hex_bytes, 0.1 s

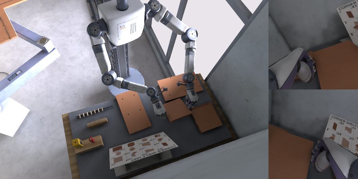R 239 1326 409, 43 85 -30, 19 -41 -89, 0, tips 21 44 80, 16 56 127, 6 44 74, -10 40 66, -22 39 60. L 418 1323 479, -12 85 -51, -44 41 80, 0, tips 21 -44 81, 16 -54 126, 6 -43 74, -11 -41 66, -22 -39 60. Base. Camera 1412, 0 90 43, 100 0 0

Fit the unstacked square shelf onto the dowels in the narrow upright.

83679B73780E7F8807FFF8008008008047E27F78008008008008008008008008008398617387EA8077F6FFF800800800800800800800800800800800800800800800800800800
